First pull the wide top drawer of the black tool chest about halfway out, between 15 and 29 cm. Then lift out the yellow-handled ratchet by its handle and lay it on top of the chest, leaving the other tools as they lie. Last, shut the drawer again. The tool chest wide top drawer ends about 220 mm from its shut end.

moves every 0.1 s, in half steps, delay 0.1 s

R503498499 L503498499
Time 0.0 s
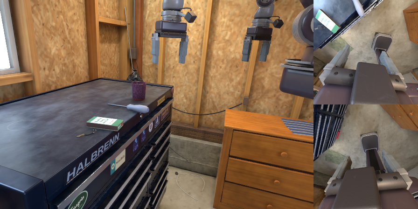C517 R603515463500600500591500542094e653414439 L511515425500600500591500541094e562417401

R510498511500498500500 L503510508502504505500
R522496528500494500500 L505528522506510511496
R531496543500490500500 L510552540509516518500
R535494554500488500500 L512574554512518526494
R537494559502488501500 L515590567515520529500
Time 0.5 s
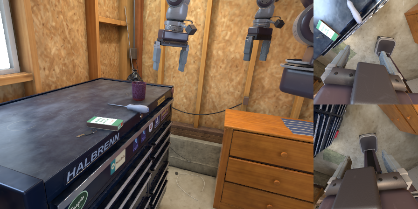C517 R609514471501600499588500548094e655413443 L512527433488599507594510532084e561420406

R536494556502488501500 L518596570518522528491
R536496556500486500500 L520596571520522529500
R536494556501486498500 L521596569519522531492
R538494555503488499500 L520594571514526535500
R538494555503488499500 L520590571509530542494
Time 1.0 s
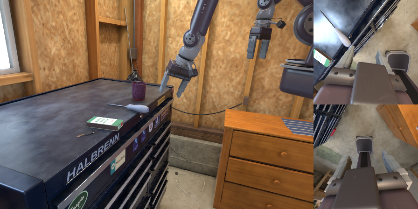C517 R618513487500600500581500558094e659414449 L516554453465590526593533514067e555437422

R534496551500488500500 L515584562502532547500
R527496541500492500500 L509572553493528552495
R519496525501496498500 L503560546488522554500
L501552540487518556497
R503498499502498501500 L498548537488514558500
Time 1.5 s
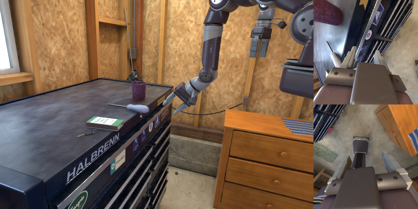C517 R624512497501600499577500564094e661415453 L518573468434568533569572491053e560466443

L496544538492508560500
L494540537496504560500
L492536536503500559497
L491528533511498556500
L494522526516500551500
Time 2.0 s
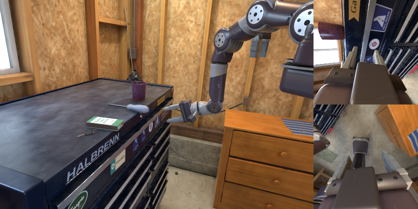C517 R624512497500600500577500564094e661414453 L515584479409525534522597489050e571502450

L497514516516500541500
L498506508514500526500
L500502504511500514500
L501500503506500507500
hold
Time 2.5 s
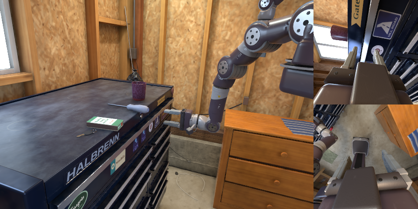C517 R624512496500600500577500564094e661414453 L514586482406500535500600500050e575520445

hold
hold
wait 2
R504496497 L502496496
hold
hold
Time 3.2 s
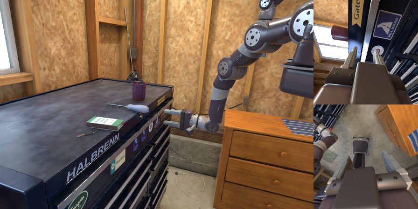C517 R624512496500600500577500564094e661414453 L514586481406500535500600500050e575520445

L503498499
hold
L498498499
L483498503
R502498496 L470498508
L464498512
L464500510
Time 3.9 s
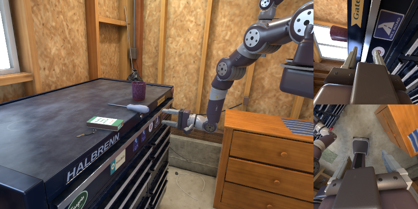C517 R624512496500600500577500564094e661414453 L509586483406500535500600500050e572522444

L469498510
L474498508
L483498503
L492498503
hold
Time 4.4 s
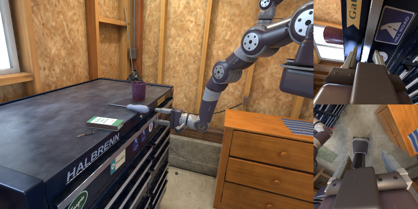C517 R624512496500600500577500564094e661414453 L502586485406500535500600500050e569523442

L501498498
L501496498500500500460
L501496498500500500460
L503498499500500500465
hold
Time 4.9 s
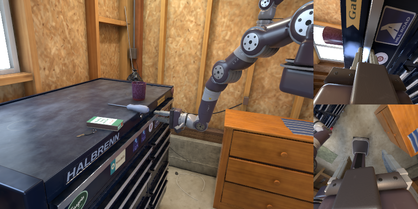C517 R624512496500600500577500564094e661414453 L502586486406500535500600500020e569523442

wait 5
L505498498
hold
hold
hold
L514498493
L525496489
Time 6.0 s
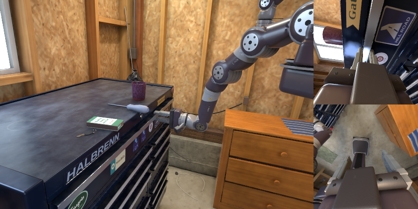C517 R624512496500600500577500564094e661414453 L502586486406500535500600500020e569523442

L535496486
L549496481
L565496475
R508498497 L572496474
L574496473
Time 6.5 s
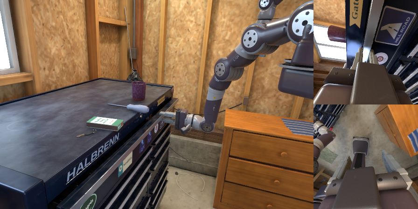C517 R624512496500600500577500564094e662414452 L511586482406500535500600500020e573521445

L577496472
L580496471
R504498497 L582496470
L582496470
L581496469
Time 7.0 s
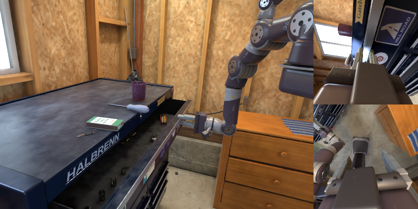C517 R623512496500600500577500564094e661414452 L535586473406500534500600500020e593519449

L575496471
L567496474
L549496481
L533496487
L516496494
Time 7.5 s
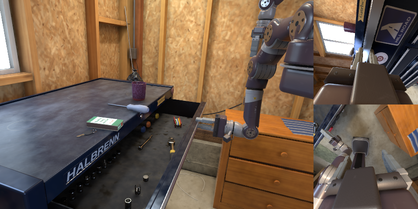C517 R624512496500600500577500564094e661414453 L552586467406500533500600500020e608519448

hold
hold
L501496498500504500530
hold
hold
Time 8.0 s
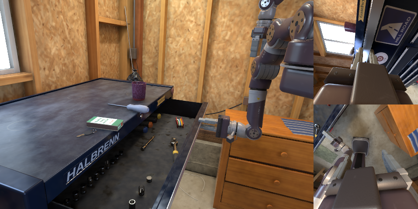C517 R624512496500600500577500564094e661414453 L554586466406500534500600500047e609519448

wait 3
L501498498
hold
hold
L499498497
hold
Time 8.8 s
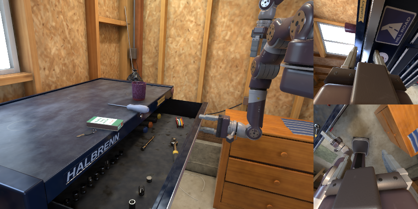C517 R624512496500600500577500564094e661414453 L554586466406500535500600500050e609518448

hold
hold
L511498492491504496500
L519500482480506491500
L526498477470510484500
L530498470464512479500
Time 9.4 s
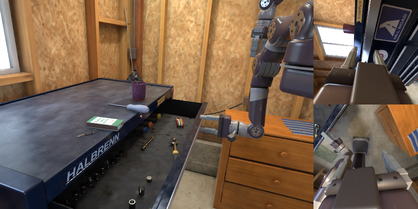C517 R624512496500600500577500564094e661414453 L556586464408508538505599490050e612513450

L528496463459512474500
L523494460456510471503
L515492458460506464500
L508490455464500459500
L498488453471492453500
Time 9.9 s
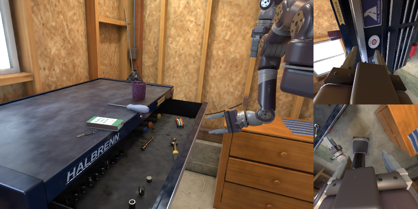C517 R624512496500600500577500564094e661414453 L562585454420548536529584453053e611490453

L491486454479486450504
L483482457488480450500
L477480459497474450500
L471478462502468453500
L464476463506466454505
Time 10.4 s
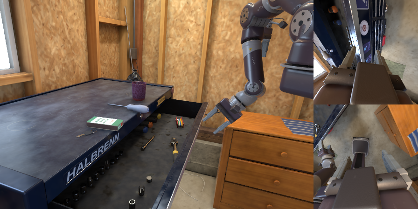C517 R624512496500600500577500564094e661414453 L558581442446583517569554452057e582465449

L455474464510464456500
L444470463510464459503
L428464460508468464500
L415460456504476469503
L406460452496490476500
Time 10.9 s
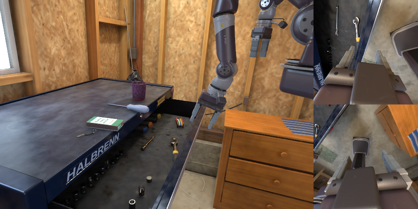C517 R624512496500600500577500564094e661414453 L542573432477597511595525481068e552447423

L405462453489504482500
L411468459486516482500
L423474462486522482500
L448484469492520485500
L470490479493516490500
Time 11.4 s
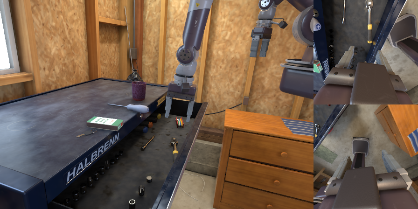C517 R624512496500600500577500564094e661414453 L518564421496600502595504470068e542442408

L487496490495508496500
L497498496498502499500
hold
hold
hold
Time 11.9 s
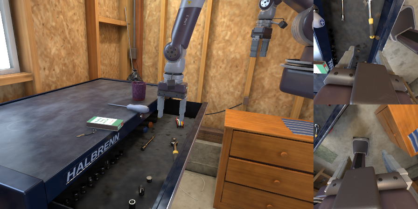C517 R624512496500600500577500564094e661414453 L515564419500600500594500465068e541443408

hold
hold
hold
L504498500
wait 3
L501520503505500498505
L499546506511500496509
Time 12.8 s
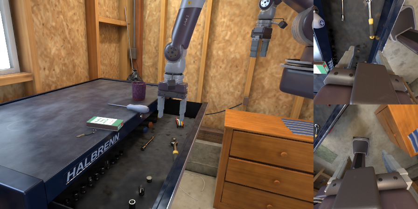C517 R624512496500600500577500564094e661414453 L516564419500600500594500465068e541443408

L499572511519500493500
L499588513523500493505
L497592512523500493500
L497584512523500493500
L498564510520500496500
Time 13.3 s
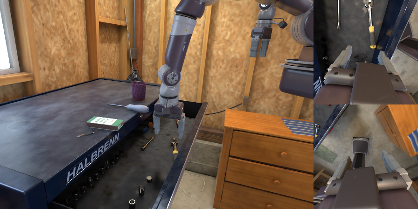C517 R623512496500600500577500564094e661414453 L514587422508598518594499465082e532468404

L499542506513500500500
L501520503506500501500
L502506501503500499503
L502500501
hold
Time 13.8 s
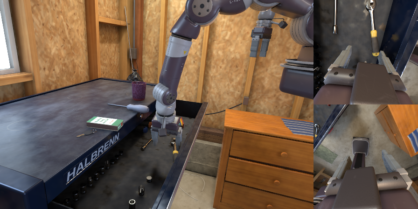C517 R624512496500600500577500564094e661414453 L514595424510596526594499465085e531475402

hold
hold
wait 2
L512510517
L521522536
L526530548
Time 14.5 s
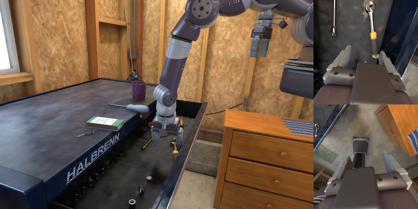C517 R624512496500600500577500564094e661414453 L515597426510596526594499465085e532476403

L529534551
L523534541
L516534527
L510532516
L507528508
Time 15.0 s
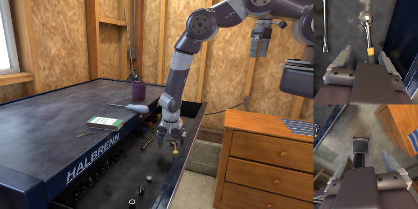C517 R624512496500600500577500564094e661414453 L521608438510596526594499465085e535487413

L505520504
L501510503
L488502501
L477500502499498502500
L471498502499496502500
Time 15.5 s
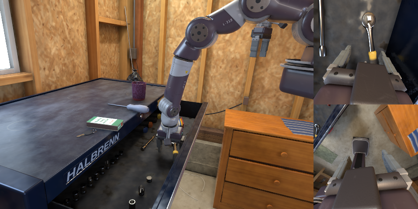C517 R624512496500600500577500564094e661414453 L518611439510596526594499465085e535491413

L468498498
L484498486502496501500
L503498470502496501493
L510496456
L511498448500498500490
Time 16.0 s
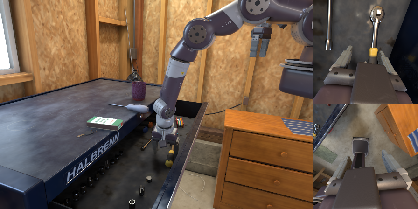C517 R623512496500600500577500564094e661414453 L514611435509596527595500468078e533492410

L509500451
L505500460500498500500
L504500478
L502498490
hold
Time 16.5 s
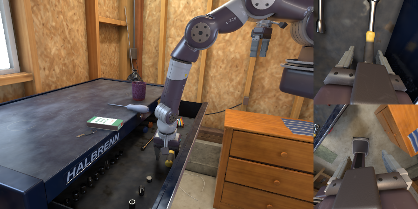C517 R624512496500600500577500564094e661414453 L515612425509596527595500469068e532491402

hold
hold
L502498496499498502492
L503498495499498502460
L503496495500498500460
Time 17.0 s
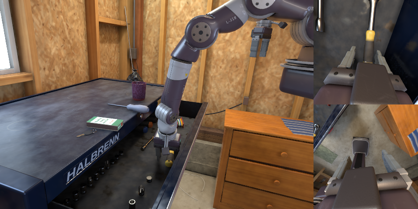C517 R624512496500600500577500564094e661414453 L515612424508596527596500470030e532491402

L503496499500500500470
hold
hold
L503498499
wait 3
L503482499
L501464498
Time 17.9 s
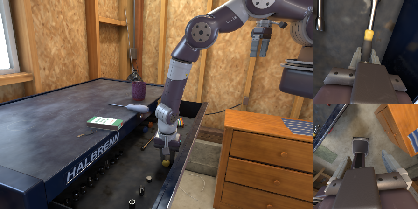C517 R624512496500600500577500564094e661414453 L515611424508596526596500471029e532490402

L497446501
L495438502
L494444504
L496458503
L499476502
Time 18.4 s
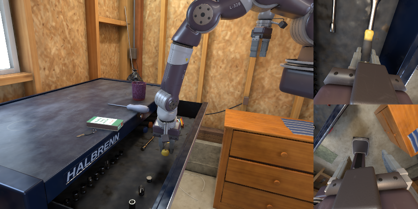C517 R624512496500600500577500564094e661414453 L514598424508596526596500470029e533477402

L500488500
hold
hold
L502472496503496499500
L498444495503492499500
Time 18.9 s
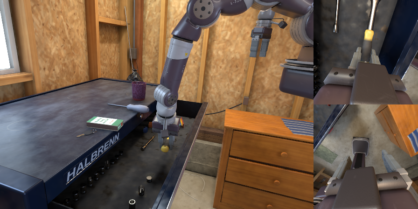C517 R624512496500600500577500564094e661414453 L514596424508596526596500471029e533474402

L497418492503490499500
L499398488501486498500
L497386488501484498500
L496382489501484498500
Re499502502 L492382489501482498500e526402486
